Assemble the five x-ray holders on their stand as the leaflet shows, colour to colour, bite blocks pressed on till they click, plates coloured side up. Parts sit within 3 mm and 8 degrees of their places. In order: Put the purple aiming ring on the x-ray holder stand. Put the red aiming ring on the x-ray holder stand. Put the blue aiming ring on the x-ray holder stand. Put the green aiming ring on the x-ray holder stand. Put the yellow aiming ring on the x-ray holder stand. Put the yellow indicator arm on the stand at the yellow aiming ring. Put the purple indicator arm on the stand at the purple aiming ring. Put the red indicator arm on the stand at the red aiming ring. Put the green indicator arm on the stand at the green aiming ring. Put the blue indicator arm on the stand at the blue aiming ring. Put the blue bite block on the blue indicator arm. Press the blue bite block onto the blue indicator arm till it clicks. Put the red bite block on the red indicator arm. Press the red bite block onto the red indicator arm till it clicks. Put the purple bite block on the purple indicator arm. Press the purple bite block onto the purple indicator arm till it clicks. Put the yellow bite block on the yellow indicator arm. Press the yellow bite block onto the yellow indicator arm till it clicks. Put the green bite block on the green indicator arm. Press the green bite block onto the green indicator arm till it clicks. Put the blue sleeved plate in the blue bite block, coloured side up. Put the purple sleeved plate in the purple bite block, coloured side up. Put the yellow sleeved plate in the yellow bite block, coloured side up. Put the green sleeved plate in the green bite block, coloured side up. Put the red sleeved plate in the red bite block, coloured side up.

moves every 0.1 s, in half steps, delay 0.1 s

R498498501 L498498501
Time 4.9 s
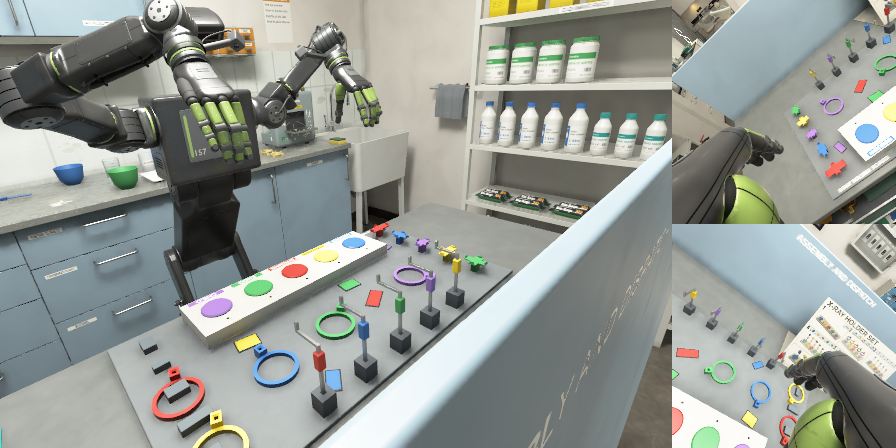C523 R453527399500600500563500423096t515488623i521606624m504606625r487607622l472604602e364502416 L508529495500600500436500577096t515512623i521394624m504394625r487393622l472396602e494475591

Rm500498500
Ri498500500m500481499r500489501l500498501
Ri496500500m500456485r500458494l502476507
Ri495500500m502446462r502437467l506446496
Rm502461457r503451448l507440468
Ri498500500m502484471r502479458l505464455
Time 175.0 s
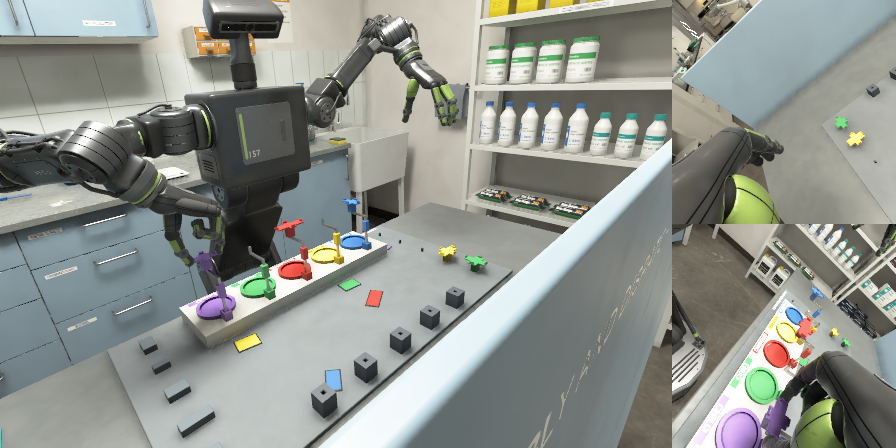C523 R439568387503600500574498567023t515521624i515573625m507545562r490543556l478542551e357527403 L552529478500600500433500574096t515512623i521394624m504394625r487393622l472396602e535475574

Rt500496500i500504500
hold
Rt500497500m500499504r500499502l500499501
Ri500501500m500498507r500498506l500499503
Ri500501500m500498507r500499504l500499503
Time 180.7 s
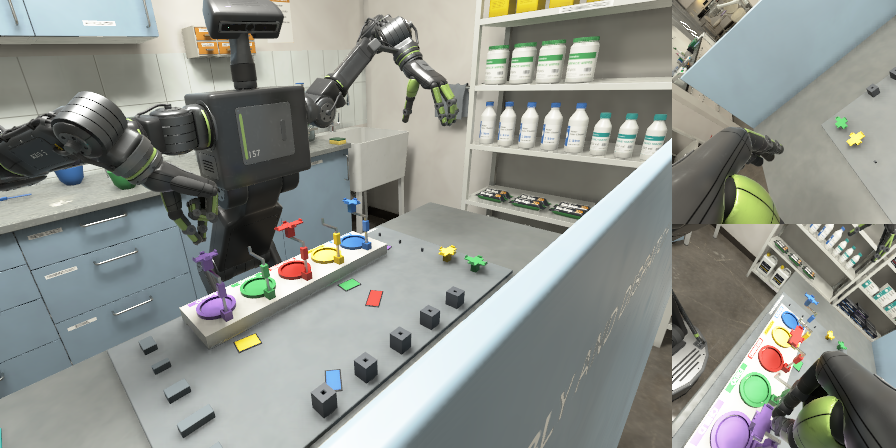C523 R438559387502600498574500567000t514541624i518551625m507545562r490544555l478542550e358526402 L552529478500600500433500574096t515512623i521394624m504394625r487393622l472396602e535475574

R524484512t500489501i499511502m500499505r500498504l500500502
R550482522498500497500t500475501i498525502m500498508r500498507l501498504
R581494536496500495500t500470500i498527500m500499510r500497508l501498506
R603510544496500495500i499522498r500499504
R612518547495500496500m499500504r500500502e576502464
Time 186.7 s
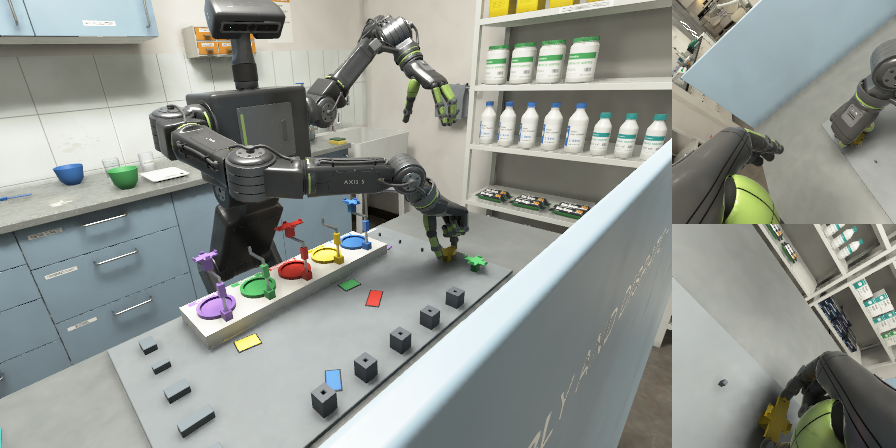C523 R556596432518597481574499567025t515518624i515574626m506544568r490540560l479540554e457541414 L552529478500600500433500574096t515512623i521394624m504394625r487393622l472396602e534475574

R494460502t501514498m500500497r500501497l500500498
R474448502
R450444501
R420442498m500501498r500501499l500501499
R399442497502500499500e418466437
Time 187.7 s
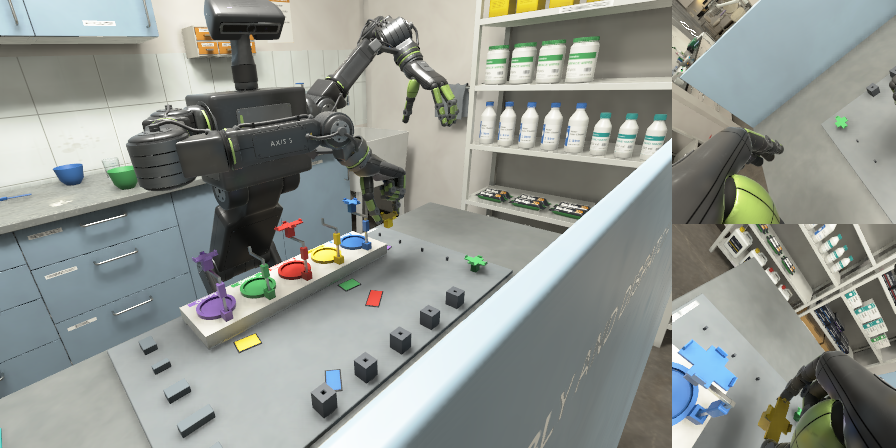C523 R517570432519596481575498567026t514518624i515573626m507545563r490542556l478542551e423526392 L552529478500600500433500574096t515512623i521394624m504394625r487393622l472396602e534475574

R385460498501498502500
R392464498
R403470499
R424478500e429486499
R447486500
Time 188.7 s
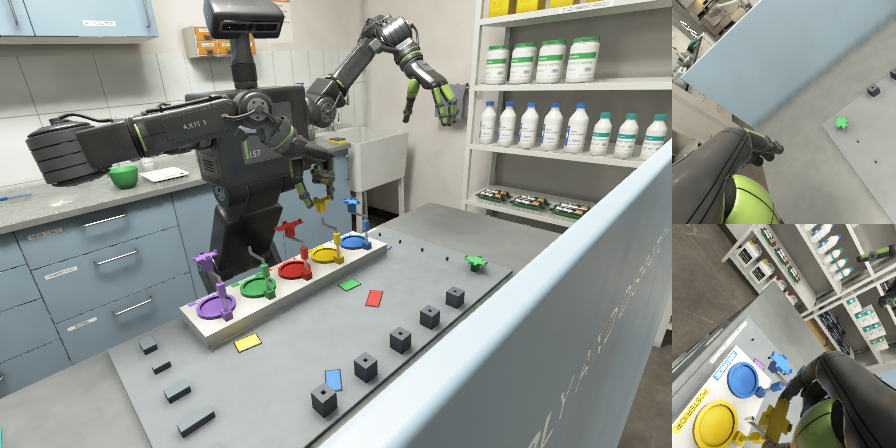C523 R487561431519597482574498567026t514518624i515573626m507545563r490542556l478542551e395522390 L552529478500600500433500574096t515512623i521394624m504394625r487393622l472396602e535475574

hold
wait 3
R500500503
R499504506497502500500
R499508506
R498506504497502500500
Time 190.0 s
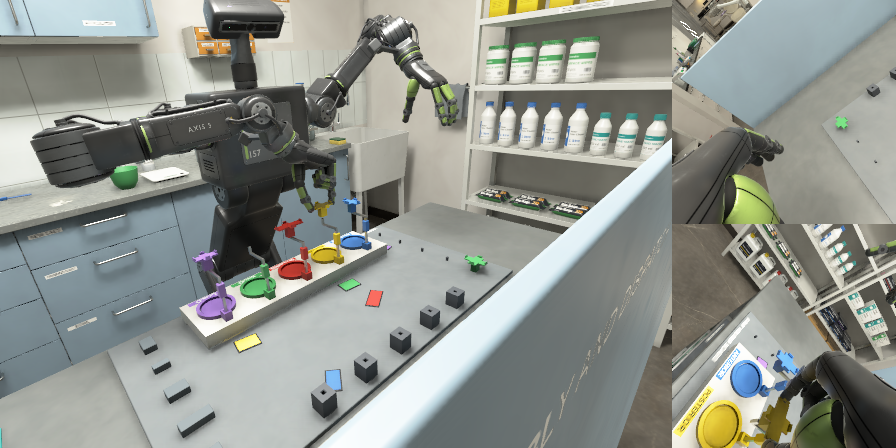C523 R488564432518596479575500566026t514518624i515573626m507545563r490542556l478542551e397523389 L552529478500600500433500574096t515512623i521394624m504394625r487393622l472396602e535475574

R497508502499500498500
R497508500
R497510500
R498510501
R498496501
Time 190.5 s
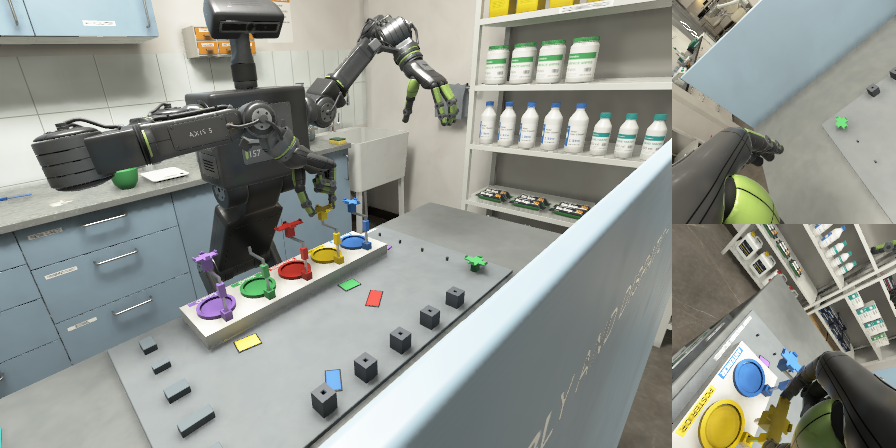C523 R488567432518596479575500566026t514518624i515573626m507545563r490542556l478542551e396525389 L552529478500600500433500574096t515512623i521394624m504394625r487393622l472396602e535475574

Rt503515498r500501500
hold
hold
hold
Rt500516497
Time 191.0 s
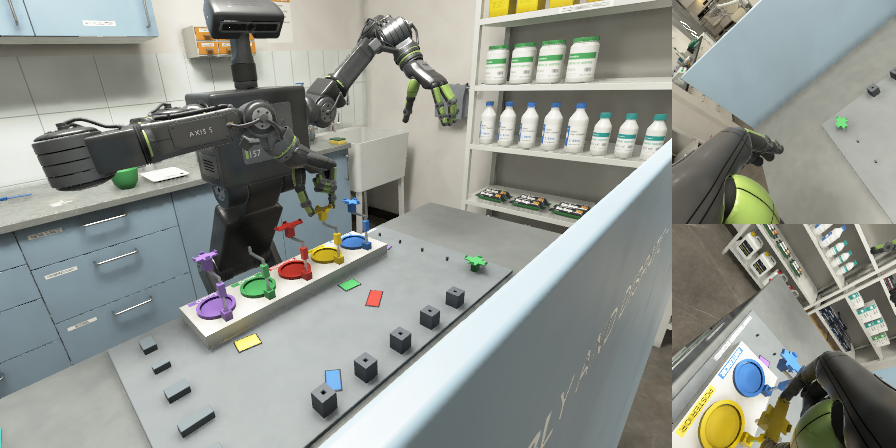C523 R488566432518596479575500566026t515517625i515573625m507545563r490543556l478542551e396524389 L552529478500600500433500574096t515512623i521394624m504394625r487393622l472396602e535475574

R496492501
R496482501
R499474498
R501472494
R499478493
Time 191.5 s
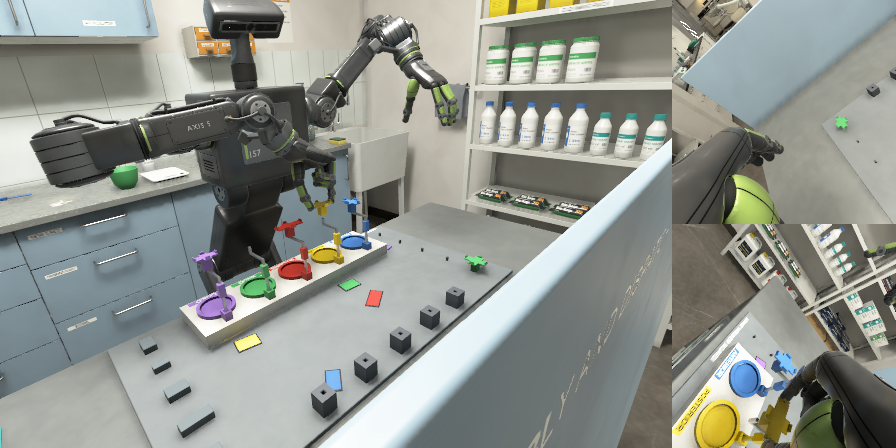C523 R488561432518596479575500566026t515518625i515573626m507545563r490543556l478542551e396522389 L552529478500600500433500574096t515512623i521394624m504394625r487393622l472396602e535475574

hold
hold
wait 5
R498500501
R498504504498500501500
R499508506
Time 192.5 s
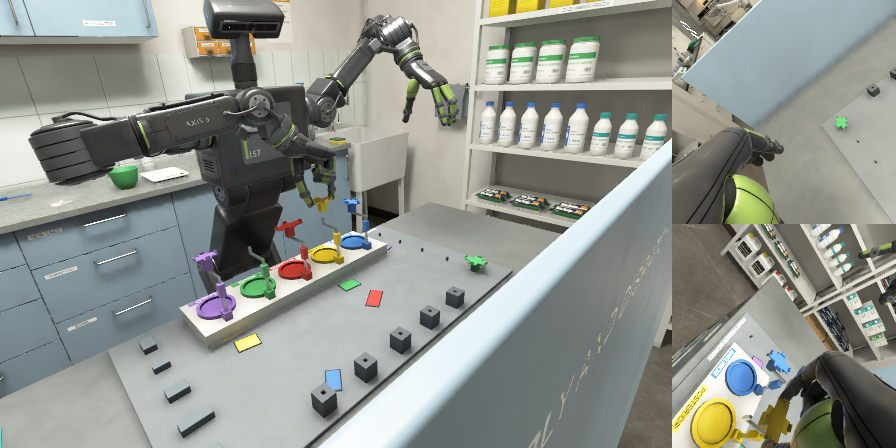C523 R488561431518596479575500566026t514518625i515573626m507545563r490543556l478542551e397522389 L552529478500600500433500574096t515512623i521394624m504394625r487393622l472396602e535475574

R498508507498498501500
R498508507
R498508504
R498508504498500501500
R497508502
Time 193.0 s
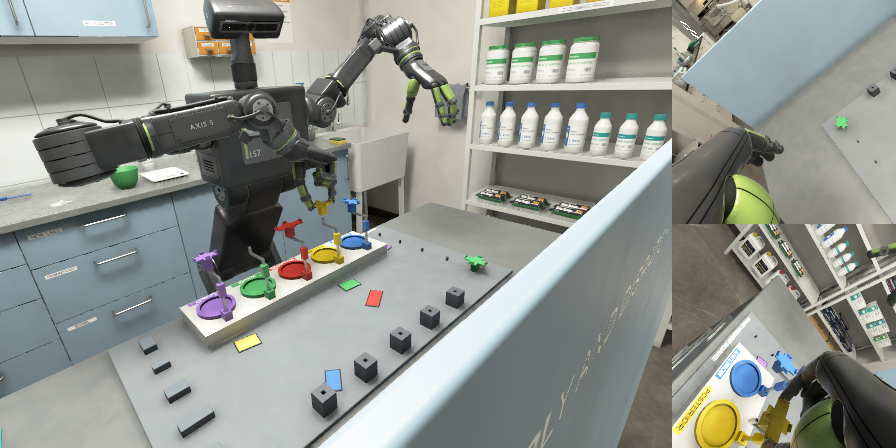C523 R488563432517596478575502566026t514518625i515573626m507545563r490543556l478542551e398523389 L552529478500600500433500574096t515512623i521394624m504394625r487393622l472396602e535475574

R497508502
R498510501
R498510501
R497508500
R497508500
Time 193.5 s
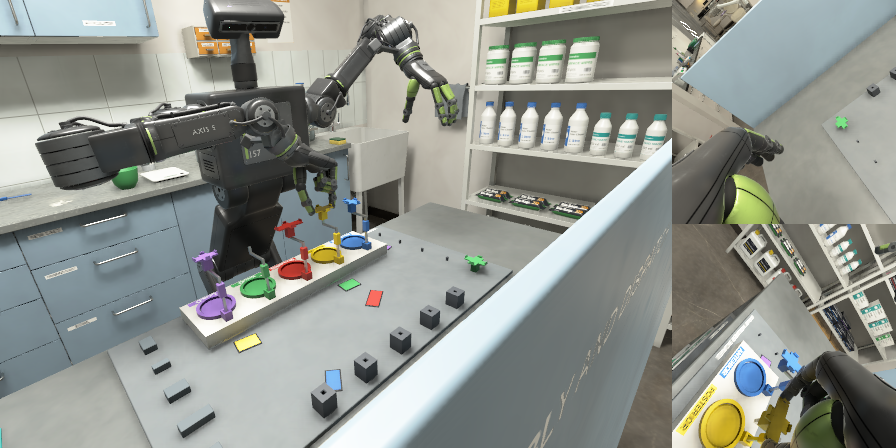C523 R488566432517596478575502566026t514518625i515573626m507545563r490543556l478542551e398524389 L552529478500600500433500574096t515512623i521394624m504394625r487393622l472396602e535475574

R498510501
R498508501
hold
R498498501
hold
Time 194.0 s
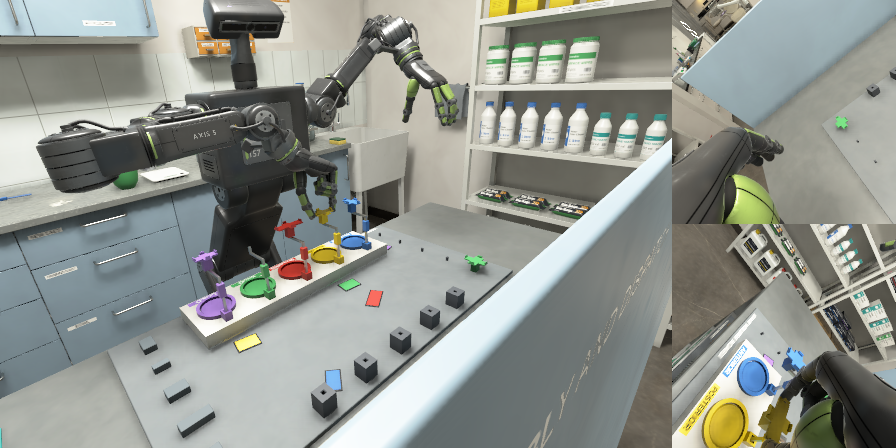C523 R488568433517596478575502566026t514518624i515573625m507545563r490543556l478542551e398525389 L552529478500600500433500574096t515512623i521394624m504394625r487393622l472396602e535475574

hold
R497498500
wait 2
Rt500510498i501490498
Rt500502500i500498500
Rt500499500i500502500
Rt500497500i500504500
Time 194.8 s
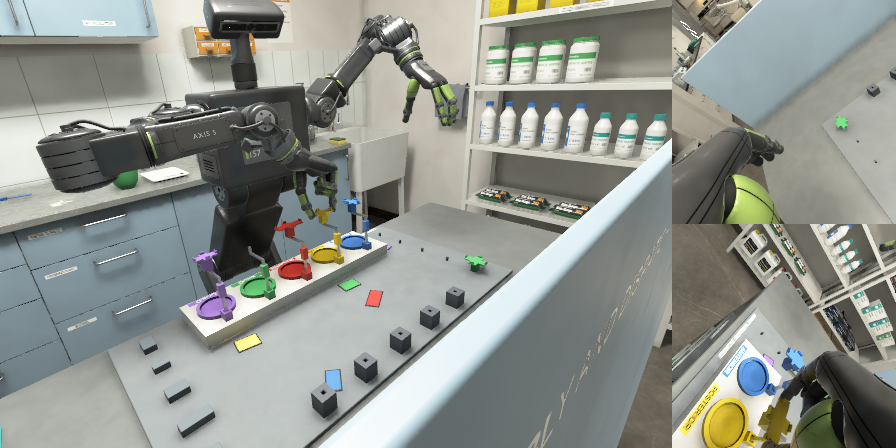C523 R488568432517596478575502566028t514516625i514575626m507545563r490543556l478542551e398525389 L552529478500600500433500574096t515512623i521394624m504394625r487393622l472396602e535475574

Rt500494500i500507500m500500501r500500501l500500501
Rt501494500i501506500m500499505r500498503l500499504
Rt501498500m500500506r500499503l500499503
Ri500501500m500500506r500498506l501498505
Rt500502500i500499500m500500506r500499504l501500503
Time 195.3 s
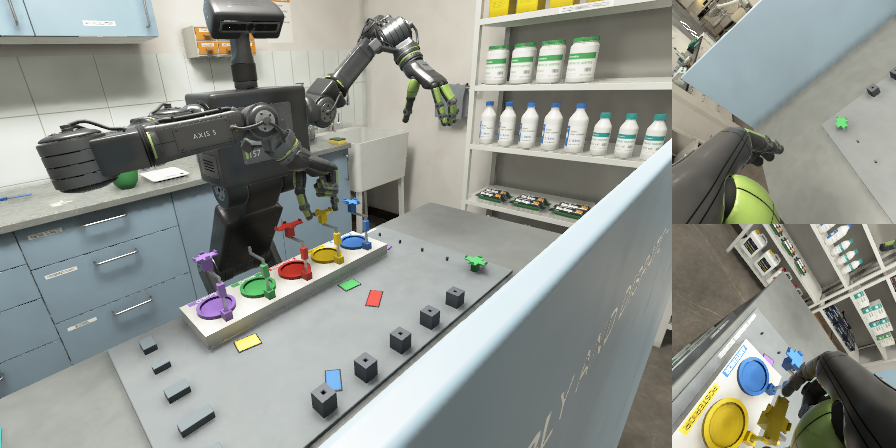C523 R488568432517596478575502566037t515511624i515582626m507544569r490541560l478540555e398525389 L552529478500600500433500574096t515512623i521394624m504394625r487393622l472396602e535475574

Rr500500503l500500503
Rr500500502l500500502
R498494501m500500501r500500502
R497488500r500500502
R496478498502500496500r500500502l501500501
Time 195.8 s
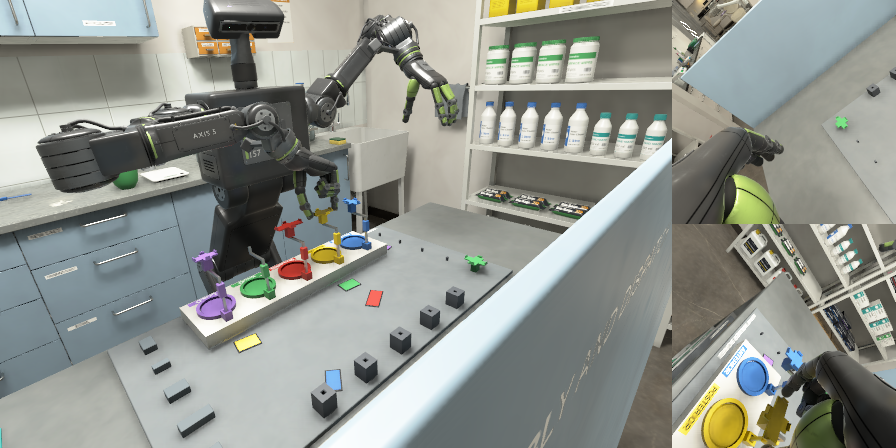C523 R488567432517596478575502566035t515513624i515581626m506544574r490541565l478540558e398525389 L552529478500600500433500574096t515512623i521394624m504394625r487393622l472396602e535475574

R496474495502498496500
R496484498r500499501
Rl500499501
R498498501
hold
Rt500508500i500492500
R498498501502502499500t500512500i500488500
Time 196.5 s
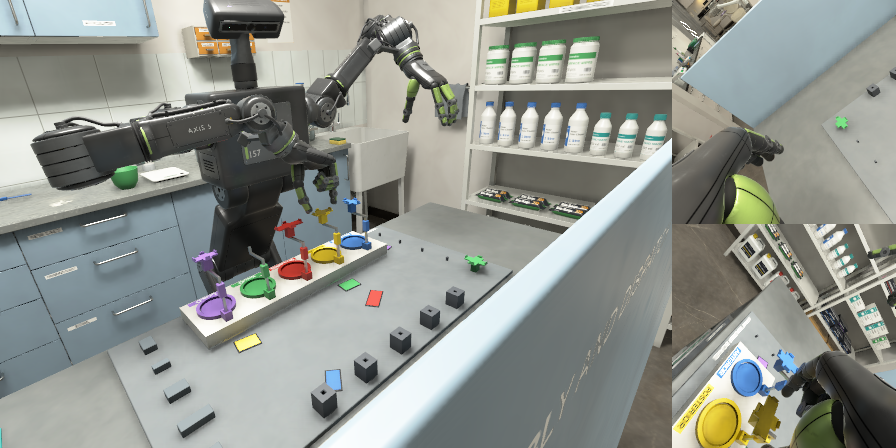C523 R488564432519596479574501567034t515513624i515580626m506544574r490540567l478539560e396524389 L552529478500600500433500574096t515512623i521394624m504394625r487393622l472396602e535475574

Rt500511500i500487500
R497500502t500511500i500487500
Rt500510500i500493500
Rt500504500i500495500
Rt500504500
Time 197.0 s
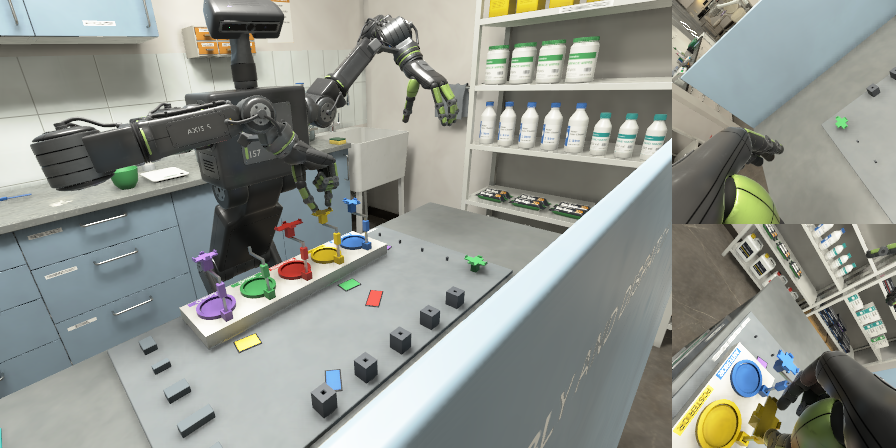C523 R488564432519596479575500566008t515530625i515563626m507544574r490540567l478539560e396524389 L552529478500600500433500574096t515512623i521394624m504394625r487393622l472396602e535475574

Rt500501500
Rt500502500
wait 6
R498504501
R498508501
R498510501
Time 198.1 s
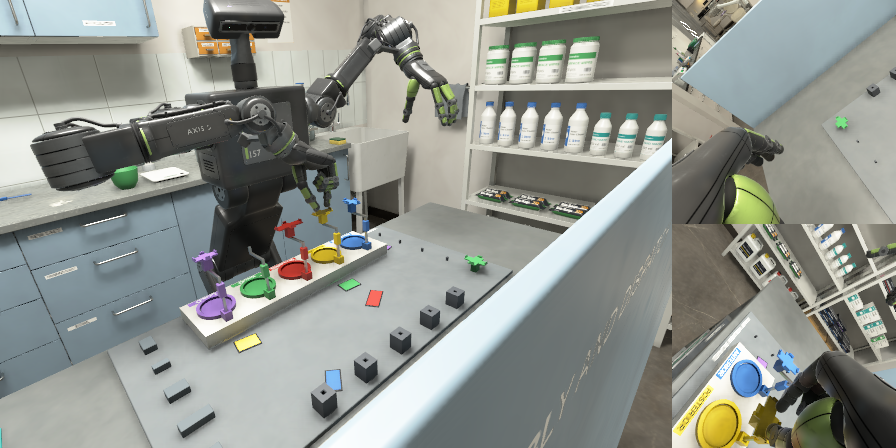C523 R488565432519596479575500566005t515533625i515561626m507544574r490540567l478539560e396525389 L552529478500600500433500574096t515512623i521394624m504394625r487393622l472396602e535475574

R498510501
R497510502
R498516501501500502500
R497520500i500500499
R497524500
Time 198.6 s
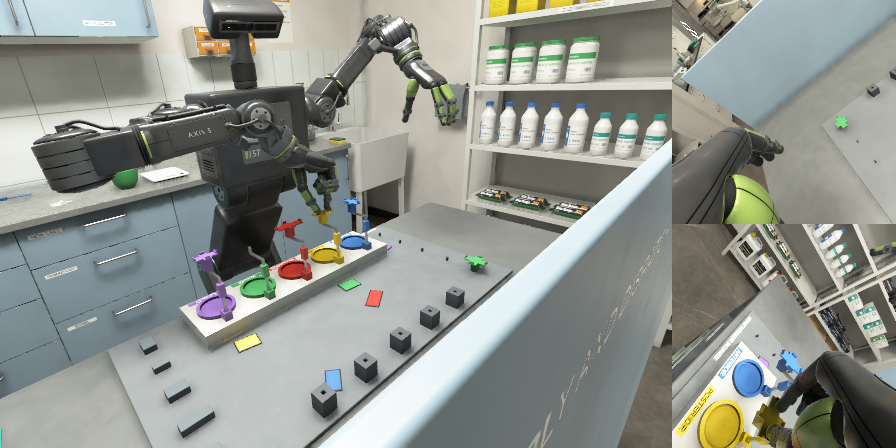C523 R488566432519596479575499566005t514532625i515561626m507544574r490540567l478539560e396525389 L552529478500600500433500574096t515512623i521394624m504394625r487393622l472396602e535475574

R500526497
R500500497500500500500t502500500
R500500497501500502500
Rt503500500
Rt501500500
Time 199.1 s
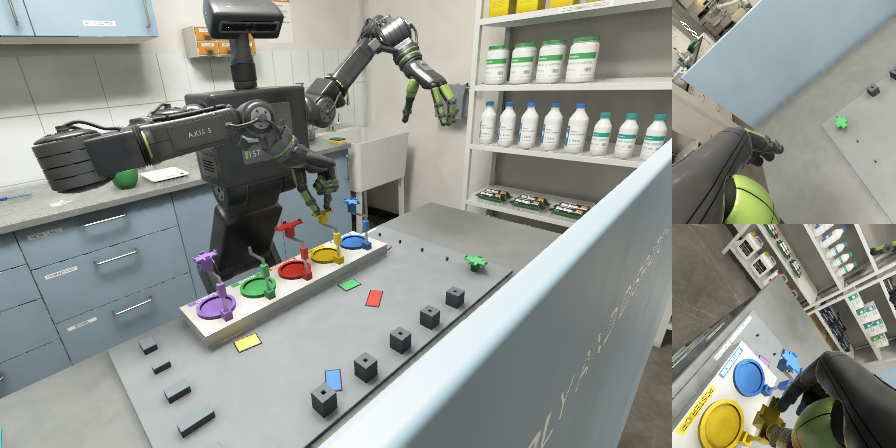C523 R488566432519596479575500566004t515533624i516561625m507544574r490540567l478539560e396525389 L552529478500600500433500574096t515512623i521394624m504394625r487393622l472396602e535475574

hold
hold
R497472500500498500500
R497448500
R498458501500500500500t499500500
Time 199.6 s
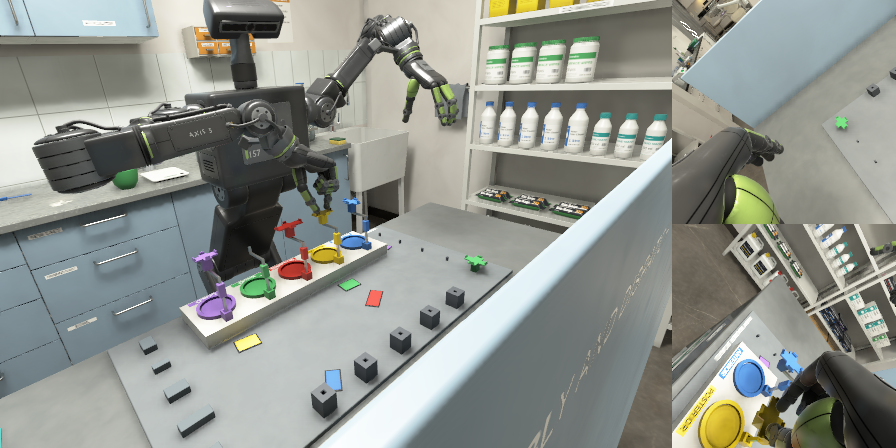C523 R488562432519596479575500567004t516533624i516561625m507544574r490540567l478539560e397523389 L552529478500600500433500574096t515512623i521394624m504394625r487393622l472396602e535475574

hold
R498496501
hold
hold
hold
R514488499499500498500t500487500i499513500
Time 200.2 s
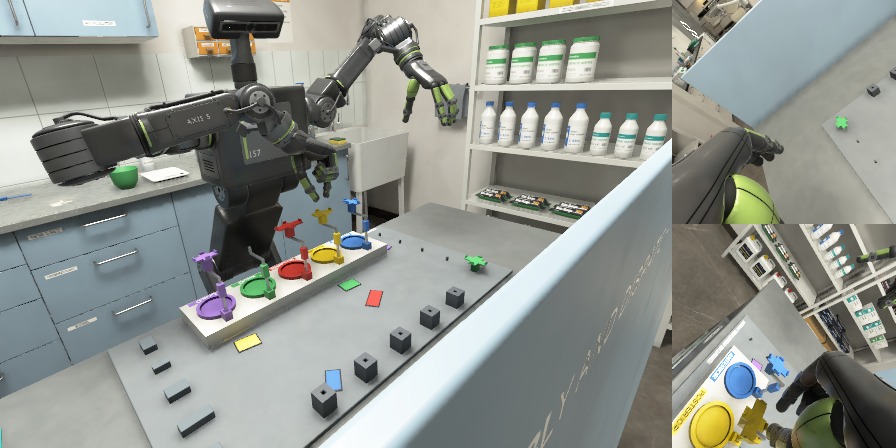C523 R488559432518596479575500566004t515533624i516561625m507544574r490540567l478539560e397522389 L552529478500600500433500574096t515512623i521394624m504394625r487393622l472396602e535475574

R538482496t500482500i499518500
R569498495496500495500
R595520489495500494500
R607534488492500493500e587514508
R609540487492500493500e587512514
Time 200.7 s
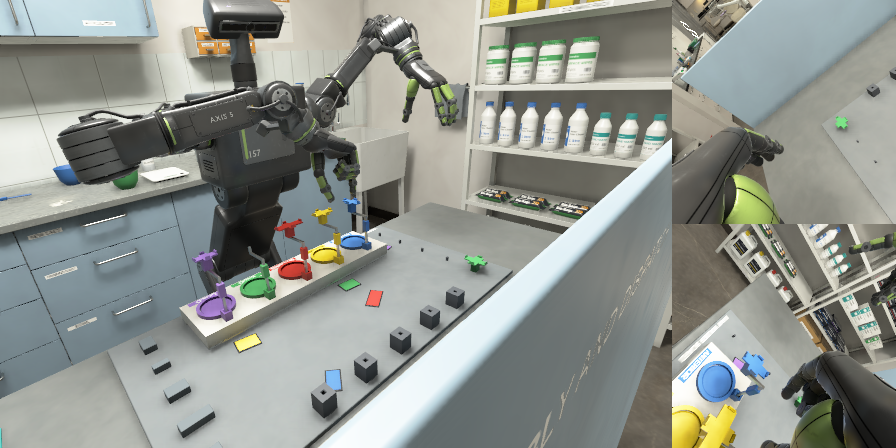C523 R505560430521595477575500566031t515515624i514579625m507544574r490540566l478539560e414523390 L552529478500600500433500574096t515512623i521394624m504394625r487393622l472396602e535475574

R607544488494500492500
R607544488494498492500
R607546488493498491500
R606548486493500491500
R606550486494500492500
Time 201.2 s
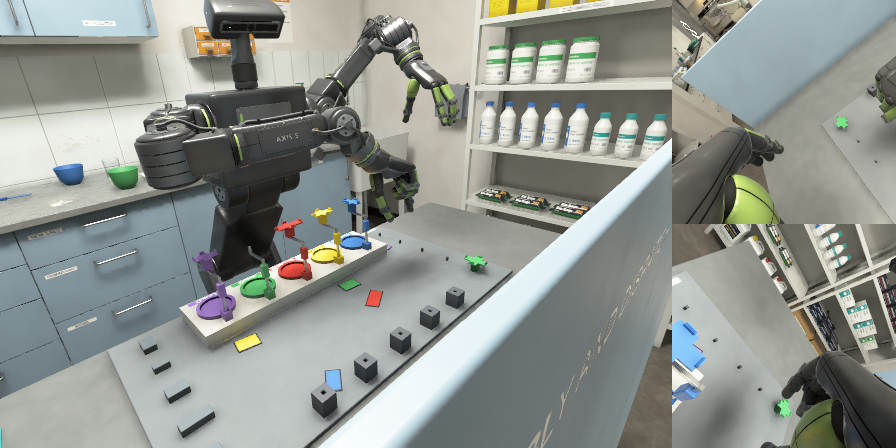C523 R535572426526592472574499567031t515515624i514579625m507544574r490540566l478539560e437530398 L552529478500600500433500574096t515512623i521394624m504394625r487393622l472396602e535475574

R604550488494500492500
R594548488493500491500
R583542489494500492500
R561532491495500494500
R541524494496500495500
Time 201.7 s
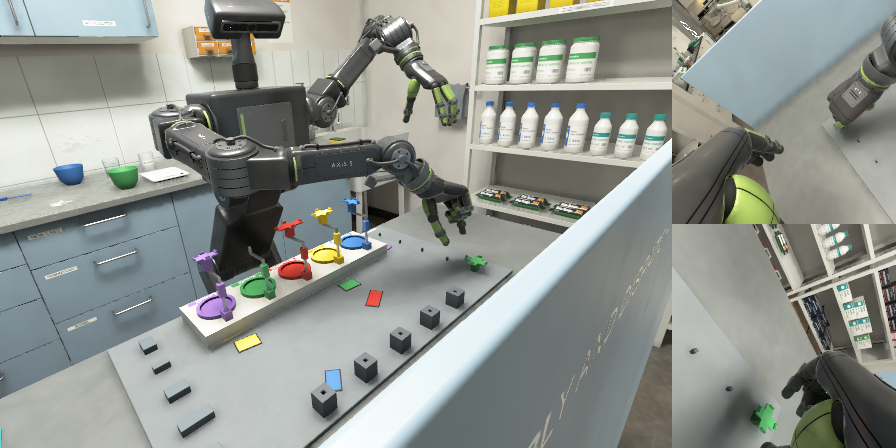C523 R561585423531589468574499567031t515515624i514579625m507544574r490540567l478539560e456538412 L552529478500600500433500574096t515512623i521394624m504394625r487393622l472396602e534475574

R518514497
R504502499
R497498500
hold
R497502500
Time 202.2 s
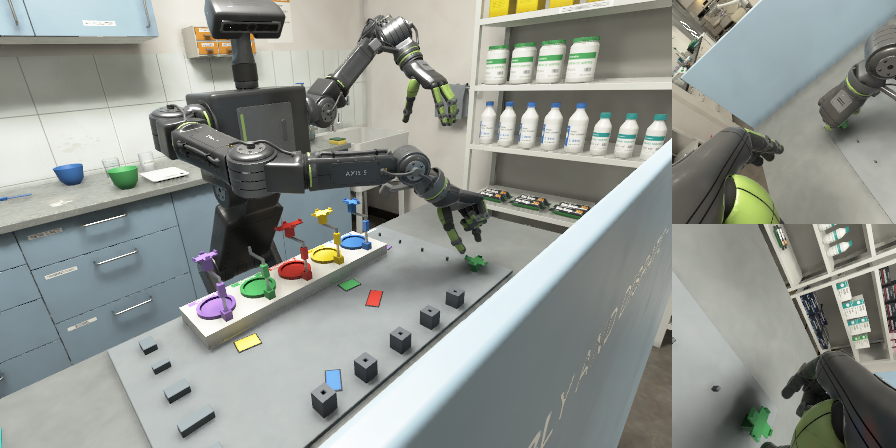C523 R565588423532588467574498567031t515515624i514579625m507544574r490540566l478539560e458539415 L552529478500600500433500574096t515512623i521394624m504394625r487393622l472396602e534475574

R502514496
R507526492499500498500
R507528489
R507524489
R504518492
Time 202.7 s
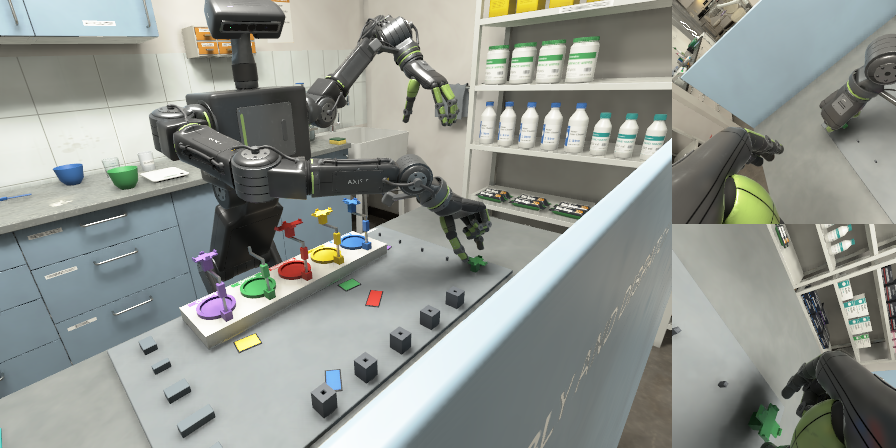C523 R567593421533588466574498567031t515515624i514579625m507544574r490540566l478539560e460543418 L552529478500600500433500574096t515512623i521394624m504394625r487393622l472396602e534475574

R502512496
hold
hold
hold
hold
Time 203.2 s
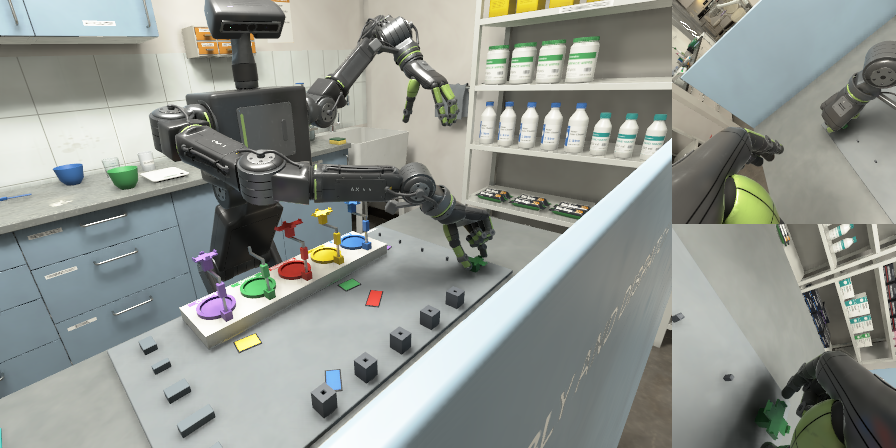C523 R568596420533588466574498567031t515515624i514579625m507544574r490540566l478539560e461544420 L552529478500600500433500574096t515512623i521394624m504394625r487393622l472396602e534475574

hold
R494496499
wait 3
Rt500506500i500495500
hold
Rt500505500
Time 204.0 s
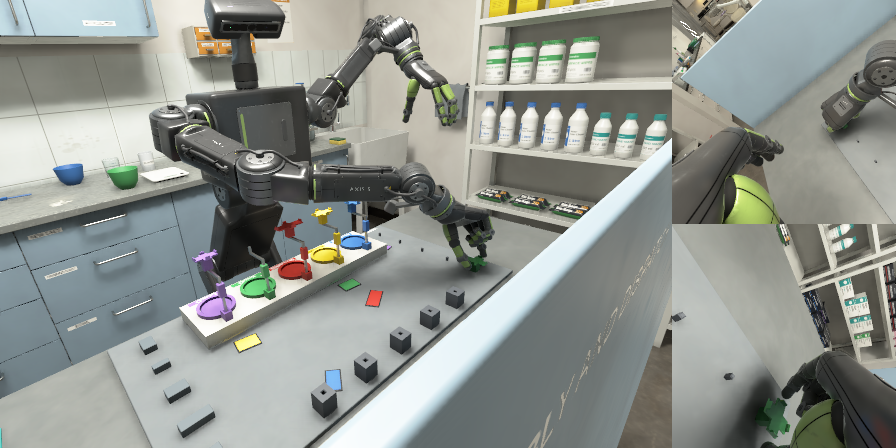C523 R567596420533588466574498567027t515518624i514576625m507544574r490540566l478539560e461544419 L552529478500600500433500574096t515512623i521394624m504394625r487393622l472396602e534475574

Rt500504500i500496500
Rt500504500i500496500
Ri500496500
Rt500504500i500496500
Ri501497500r500500499l500500499
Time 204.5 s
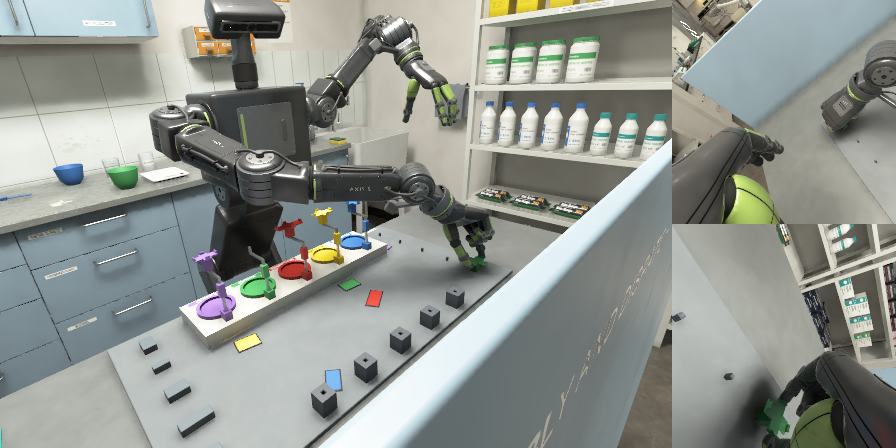C523 R567596420533588466574498567020t515523624i515572625m507544574r490540566l478539560e461544419 L552529478500600500433500574096t515512623i521394624m504394625r487393622l472396602e534475574

Rt501508498i502492498m500500498r500500497l501501498
Rt501513497i502487497m500500497l501500497
Ri501487497m500500497r500500497l501501497
Rt501514497i501486497m500500497r500500497
Rm500500497r500500497l501500498
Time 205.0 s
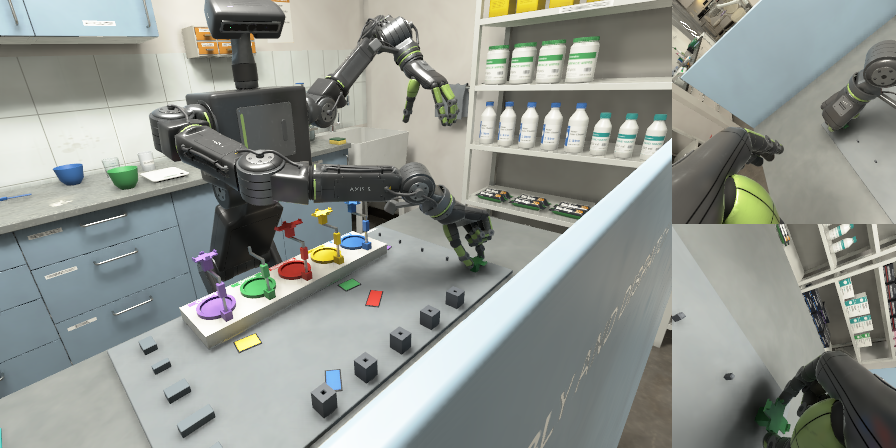C523 R568596420533588466574498567018t515524624i515570625m507544571r490540563l479540556e461544419 L552529478500600500433500574096t515512623i521394624m504394625r487393622l472396602e534475574

Ri502487497m500500497r500500497l500500498
hold
R497486500m500500497r500501497l500500498e502484499
R497468500e502478496
R483452498m500500497r500501498l500501498e488478479
R455450494e460478452
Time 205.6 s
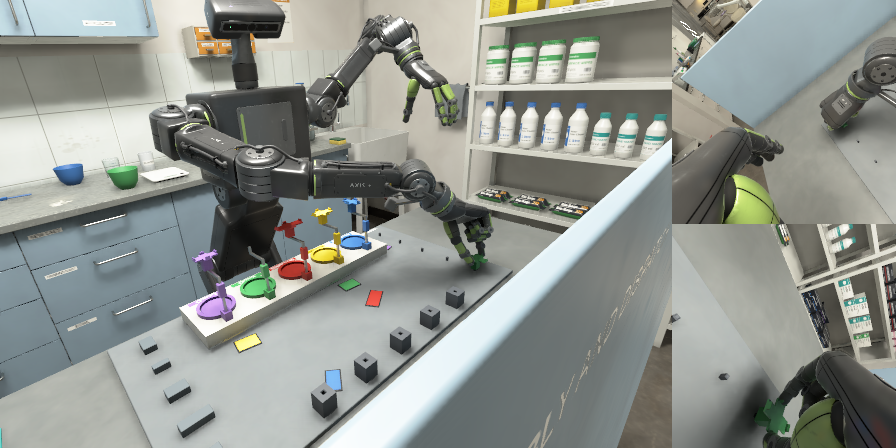C523 R567592420533588466574498567018t515524624i515570625m507544565r490540558l479540553e459541417 L552529478500600500433500574096t515512623i521394624m504394625r487393622l472396602e534474574

R423452489e432472429
R397456484t502514497m500501499r500501499l500501499
R383458482
R378460483
R379464485r499501499
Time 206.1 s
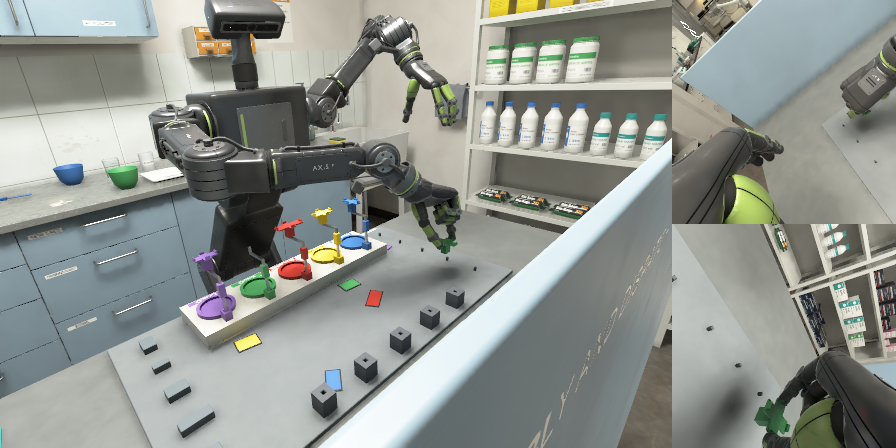C523 R544580416534588466574498567018t516524624i515570625m507545563r490542557l478542551e435534397 L552529478500600500433500574096t515512623i521394624m504394625r487393622l472396602e534475574

R379466485
R378468483e390480469
R378468480e390476479
R377470481
R377470481
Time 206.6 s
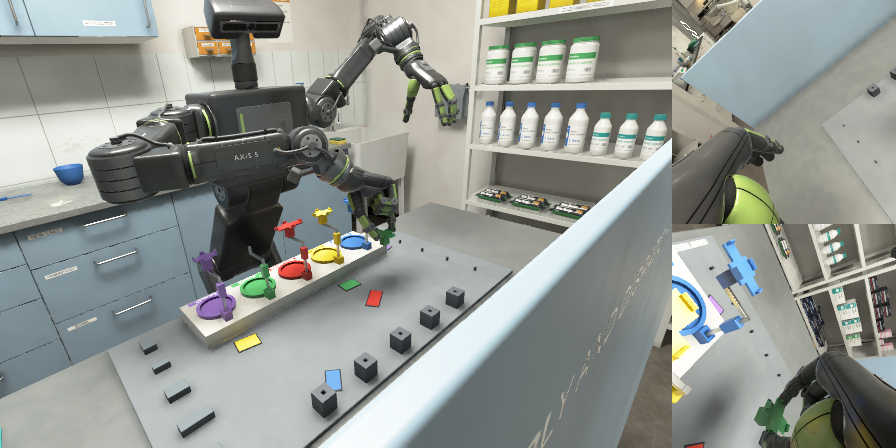C523 R512571411533588466574498567018t516524624i515570625m507545563r490542556l478542551e404529389 L552529478500600500433500574096t515512623i521394624m504394625r487393622l472396602e535474574

R377472481
R378472483
R378472483
R378474483500500503500
R383476482
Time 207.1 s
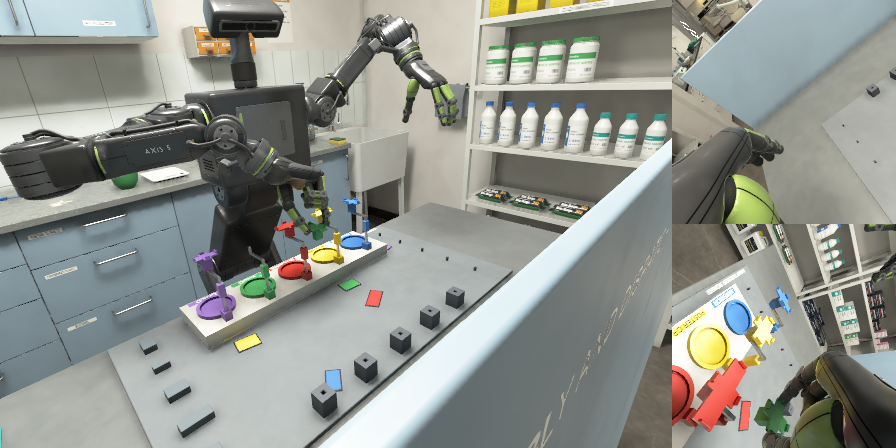C523 R479564406533588466574498567018t516524624i515570625m507545563r490542556l478542551e370527396 L552529478500600500433500574096t515512623i521394624m504394625r487393622l472396602e535474574

R394478484
R412484487
R434490490
R459494493
R483498498
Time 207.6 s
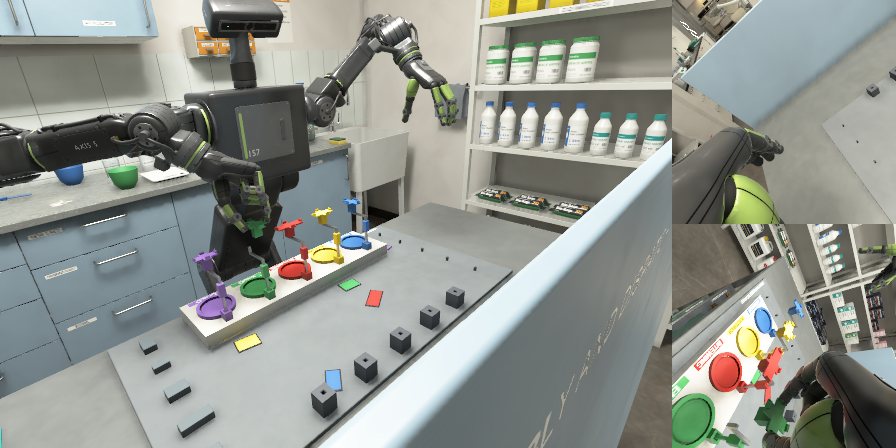C523 R456560402533588466574498567018t516524624i515570625m507545563r490542556l478542551e350525408 L552529478500600500433500574096t515512623i521394624m504394625r487393622l472396602e535474574

R497498500501500502500
hold
hold
hold
hold
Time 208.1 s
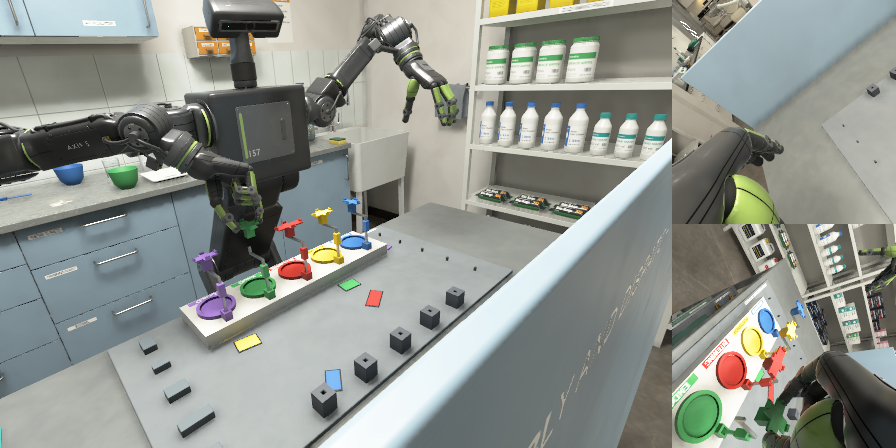C523 R455560402532588466574499567018t516524624i515570625m507545563r490542556l478542551e350525408 L552529478500600500433500574096t515512623i521394624m504394625r487393622l472396602e535474574

R500500503
hold
hold
R501498502
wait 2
R497502500499500498500
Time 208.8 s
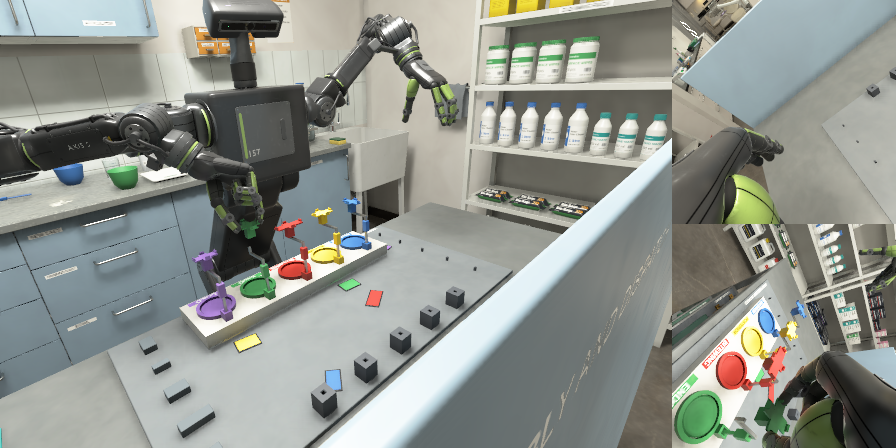C523 R455560402532588466574499567018t516524624i515570625m507545563r490542556l478542551e350525408 L552529478500600500433500574096t515512623i521394624m504394625r487393622l472396602e535474574

R494504499500500497500
R494506499500500497500
R496506498499500496500
R497508500
R497508500500498497500
